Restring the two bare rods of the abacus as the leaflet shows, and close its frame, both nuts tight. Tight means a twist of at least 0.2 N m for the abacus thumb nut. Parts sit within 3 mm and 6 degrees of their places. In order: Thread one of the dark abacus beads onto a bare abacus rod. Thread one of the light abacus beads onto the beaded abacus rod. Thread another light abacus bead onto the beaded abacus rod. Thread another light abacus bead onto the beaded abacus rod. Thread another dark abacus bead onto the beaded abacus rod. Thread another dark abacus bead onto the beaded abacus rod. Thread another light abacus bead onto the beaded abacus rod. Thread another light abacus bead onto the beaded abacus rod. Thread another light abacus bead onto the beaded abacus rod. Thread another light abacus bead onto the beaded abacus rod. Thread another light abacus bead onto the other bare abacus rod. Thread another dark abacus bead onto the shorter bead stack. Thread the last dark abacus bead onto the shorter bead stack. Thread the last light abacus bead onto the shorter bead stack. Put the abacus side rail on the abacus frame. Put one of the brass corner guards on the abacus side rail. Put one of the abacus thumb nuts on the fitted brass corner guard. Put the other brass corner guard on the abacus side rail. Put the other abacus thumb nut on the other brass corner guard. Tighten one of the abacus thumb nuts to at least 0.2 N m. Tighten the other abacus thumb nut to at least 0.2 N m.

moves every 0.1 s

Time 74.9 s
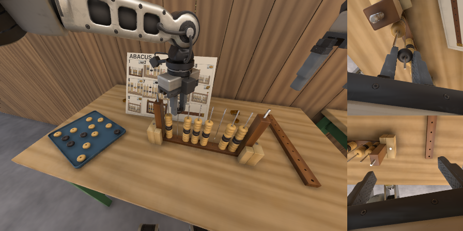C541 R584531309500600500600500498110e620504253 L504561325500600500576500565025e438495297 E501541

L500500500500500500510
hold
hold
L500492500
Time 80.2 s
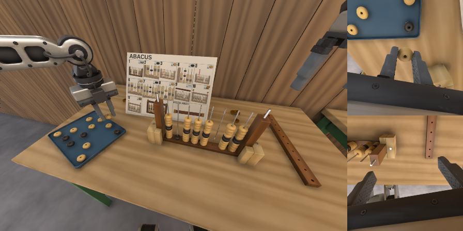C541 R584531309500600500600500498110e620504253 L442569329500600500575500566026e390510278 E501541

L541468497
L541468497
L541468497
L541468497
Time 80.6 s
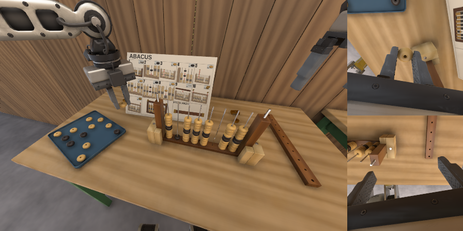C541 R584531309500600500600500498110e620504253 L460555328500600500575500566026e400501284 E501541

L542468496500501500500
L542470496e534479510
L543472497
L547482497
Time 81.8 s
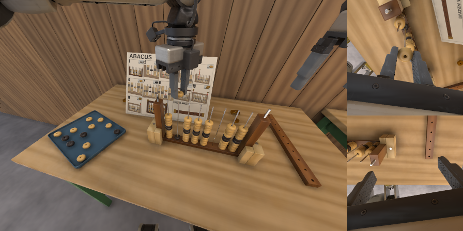C541 R584531309500600500600500498110e620504253 L504545324500600500576500565026e438491294 E501541

hold
L500508500
L500516500
L500518500
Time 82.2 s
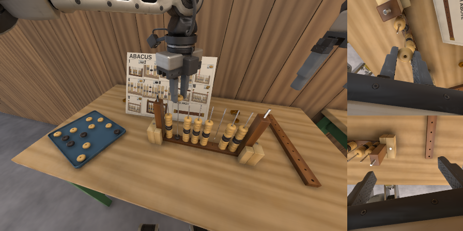C541 R584531309500600500600500498110e620504253 L504549324500600500576500565026e438492295 E501541

L500515500
L500516499
L500519500
L500520500
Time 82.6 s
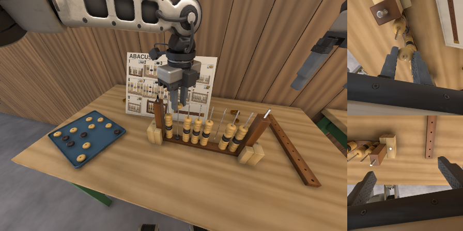C541 R584531309500600500600500498110e620504253 L504557324500600500576500565025e437495297 E501541

L500518500500500500490
L500511500
hold
hold
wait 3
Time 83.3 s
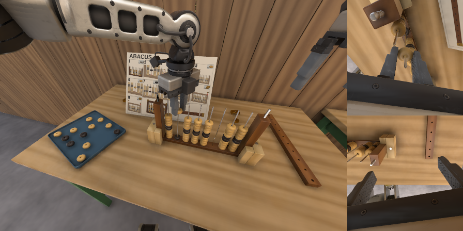C541 R584531309500600500600500498110e620504253 L504560324500600500576500565025e437497298 E501541

L500500500500500500515
L500500500500500500510
hold
hold
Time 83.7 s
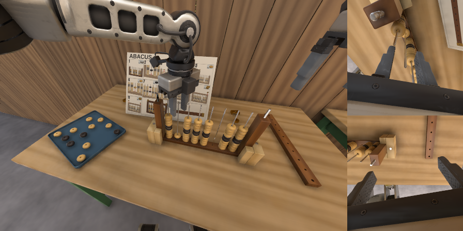C541 R584531309500600500600500498110e620504253 L504560324500600500576500565035e437497298 E501541

L500492500
L500477500e501489494
L494464500e497484491
L485458499e489483489
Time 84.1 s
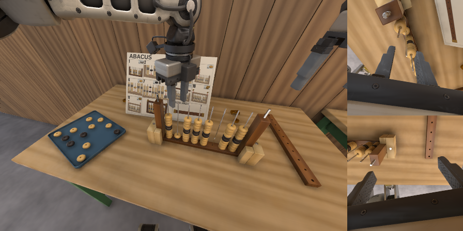C541 R584531309500600500600500498110e620504253 L502549324500600500576500565035e437494296 E501541

L471465498e476487488
L457480496e462494487
L447493495e453500486
L444500495e452505484
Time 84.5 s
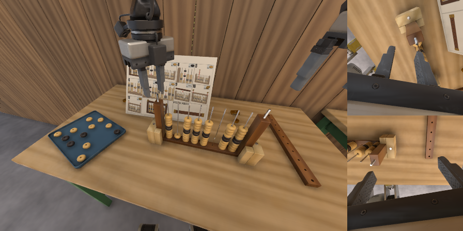C541 R584531309500600500600500498110e621504253 L483542323500600501576499565035e422491290 E501541

L446509495e454510483
L449519496e457515484
L451526496e460518484
L453530496499499500500e463520483
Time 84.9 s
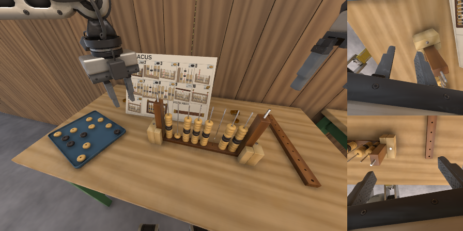C541 R584531309500600500600500498110e620504253 L461550321500600500576499565035e402496283 E501541

L454531496
L454532496
L454532496
L454531496
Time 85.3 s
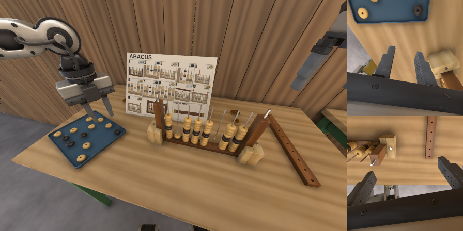C541 R584531309500600500600500498110e621504253 L441564319501600500575499566035e387507274 E501541

L454531496
L454532496e478522473
L455532496e483519475
L457532496
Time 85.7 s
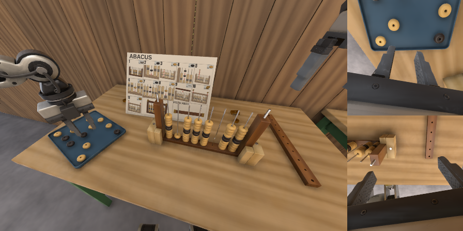C541 R584531309500600500600500498110e620504253 L422578317501600500576500566035e378517262 E501541

L466531497
L480528498
L491520499
L497509500
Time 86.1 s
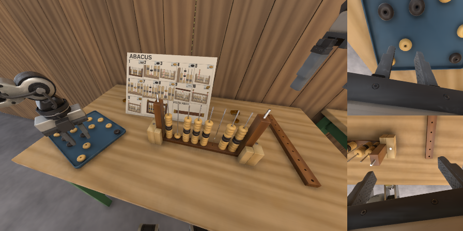C541 R584531309500600500600500498110e620504253 L414589316501600500575500566035e374523257 E501541

hold
hold
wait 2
L501508500
L501516500500499501500
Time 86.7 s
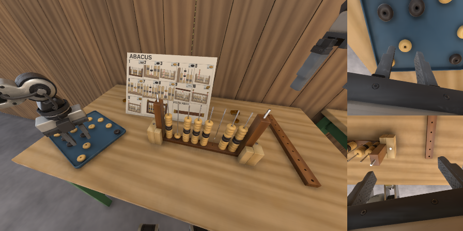C541 R584531309500600500600500498110e620504253 L414590317500600500575500566035e375523257 E501541

L500518500
L500514500
L500513500
L500511500
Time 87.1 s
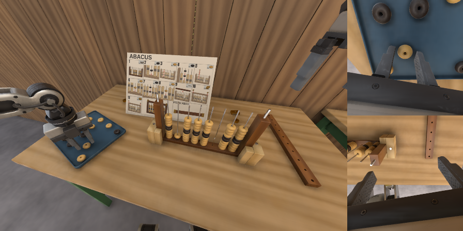C541 R584531309500600500600500498110e620504253 L414596317499600500575501566035e375524259 E501541

L500507500
hold
hold
L500500500500500500482
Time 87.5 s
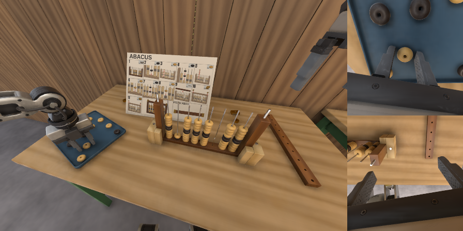C541 R584531309500600500600500498110e620504253 L414598317499600500575501566035e375525259 E501541

hold
hold
hold
L501498500
L503486501
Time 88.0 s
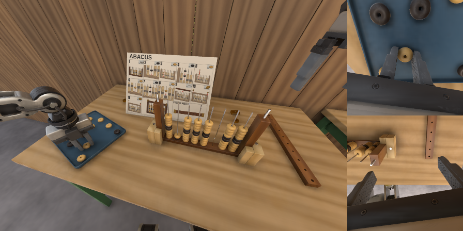C541 R584531309500600500600500498110e620504253 L414598317499600500575501566025e375525259 E501541

L507473501
L519466502
L531465503
L538466503
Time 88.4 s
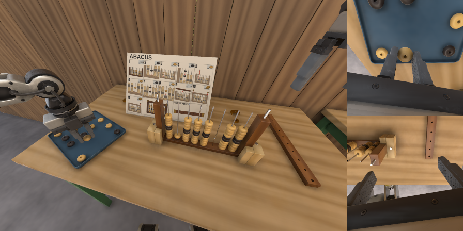C541 R584531309500600500600500498110e621504253 L420587317499600500575500566025e377521262 E501541

L541467503
L541468503e519477524
L541467504500501499500e522475523
L541467504
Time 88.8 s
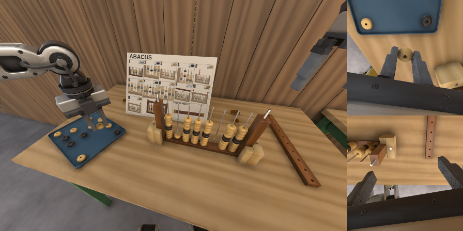C541 R584531309500600500600500498110e620504253 L439570319499600500575501566025e385511272 E501541

L541468504
L541468504
L542468504
L541468503e533477517
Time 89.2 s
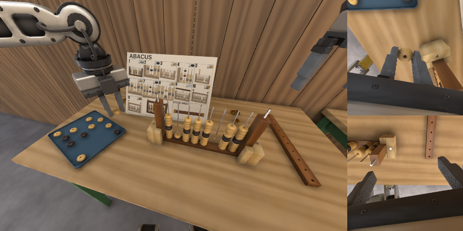C541 R584531309500600500600500498110e620504253 L457556321500600500575500566025e397502282 E501541

L541468503e535477515
L542469504e537479514
L544474504
L548484504
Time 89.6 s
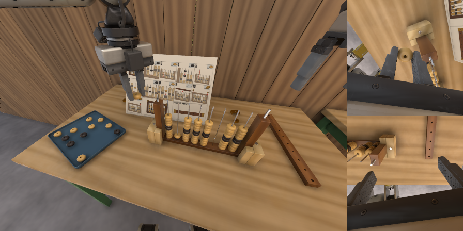C541 R584531309500600500600500498110e620504253 L476543322500600500575500566025e413493288 E501541

L551494505500501500500
L551501505
L547504504e543498510
L537507503
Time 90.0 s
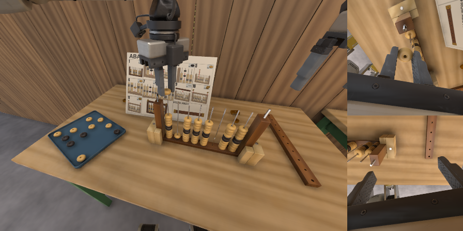C541 R584531309500600500600500498110e620504253 L497542324499600499576501565025e432492294 E501541

L525508503
L512506502
hold
hold
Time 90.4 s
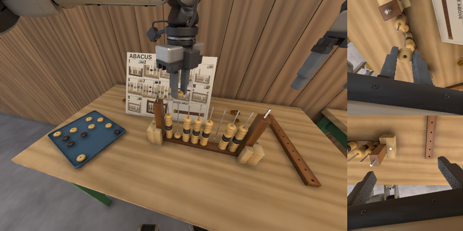C541 R584531309500600500600500498110e620504253 L504545325500600500576501565025e438492295 E501541

L500500500
L500501500
L500508500
L500515499
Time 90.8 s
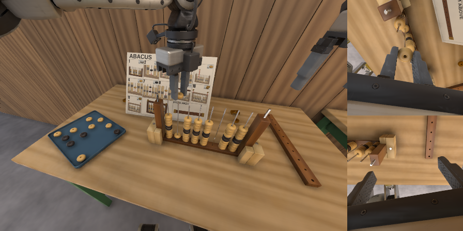C541 R584531309500600500600500498110e620504253 L504547325500600500576501565025e438493296 E501541

L500517499
L500515500
L499517500
L500519500500500500490
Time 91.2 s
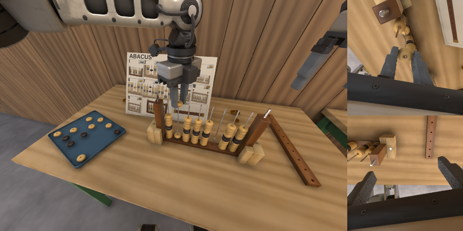C541 R584531309500600500600500498110e620504253 L504554324500600500576501565025e438496297 E501541

L500520501
L500518500
L500511500
hold
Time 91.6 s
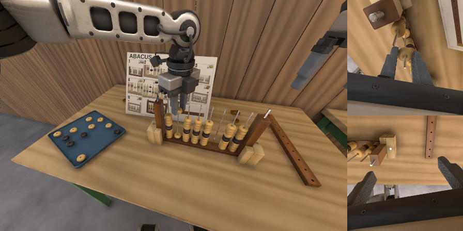C541 R584531309500600500600500498110e620504253 L504560324500600500576501565025e437499299 E501541

hold
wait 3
L500500500500500500514
L500500500500500500511
hold
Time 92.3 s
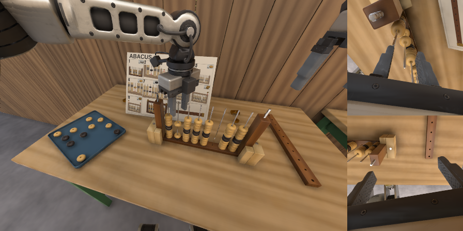C541 R584531309500600500600500498110e620504253 L504560324500600500576500565036e437499299 E501541

hold
L500493500
L500479500e501489495
L496466501500501500496e498484492
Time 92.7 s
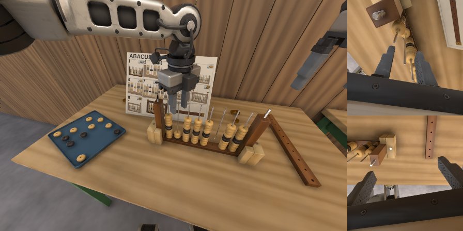C541 R584531309500600500600500498110e620504253 L504557324500600500576500565036e437497298 E501541

L489459502500502500500e493484490
L476464505500505500500
L461478509500508500500
L451491512500510500500
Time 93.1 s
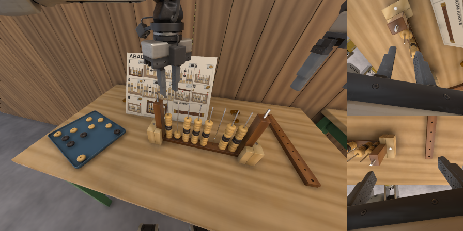C541 R584531309500600500600500498110e620504253 L494542327500600500581500559032e430493294 E501541

L448499512500511500500
L450507511500511500500
L453518511500510501500e466513492
L456526511500510501500e469515492
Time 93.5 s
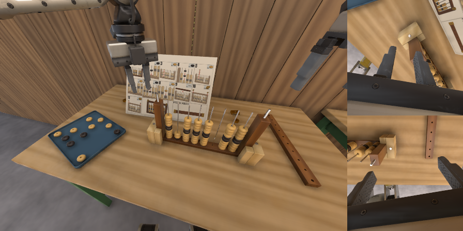C541 R584531309500600500600500498110e621504253 L473545332500600500589500546032e413498291 E501541

L459530510500509500500e471518493
L459532509500509500500e473519492
L459533509500509500500
L460533509500509500500
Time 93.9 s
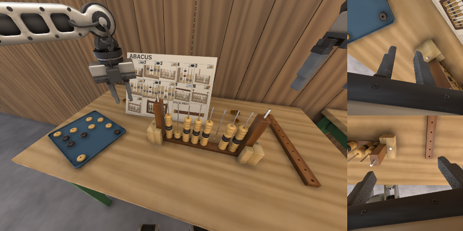C541 R584531309500600500600500498110e620504253 L455559336500600500595500533032e401506287 E501541

L459533510500508500500
L459532510500508500500
L459532509500509501500
L461532509500509501500
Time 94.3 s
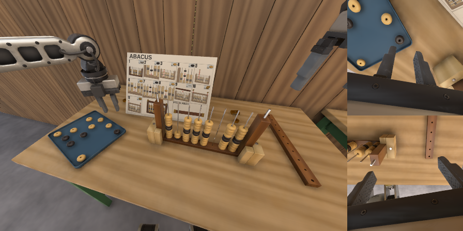C541 R584531309500600500600500498110e620504253 L437573340500600500598500520032e393515283 E501541

L463533509500508500500
L471531507500506500500e492511494
L483528504
L494519502501501500500
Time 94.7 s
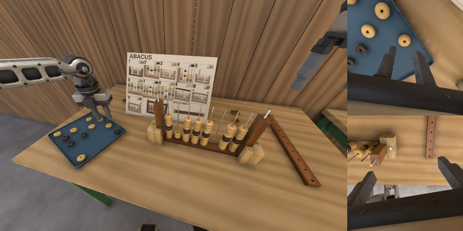C541 R584531309500600500600500498110e621504253 L425586343500600499599500511032e389520281 E501541

hold
hold
hold
L500500500
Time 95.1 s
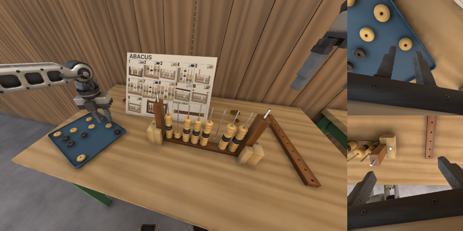C541 R584531309500600500600500498110e620504253 L424588343500600500599500511032e389521281 E501541

L500501500500501500500
L500508500499503500500
L500514501499505501500
L500516501500505501500
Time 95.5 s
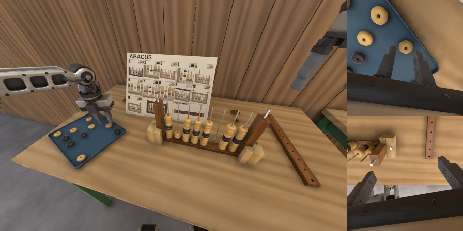C541 R584531309500600500600500498110e620504253 L424592343500600499600500506032e390522282 E501541

L501515501500503500500
L500514500
L500513500
L500508500
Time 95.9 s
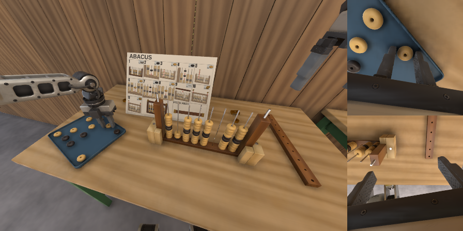C541 R584531309500600500600500498110e620504253 L425598343500600499600500504032e390525283 E501541

hold
hold
L500500500500500500485
hold
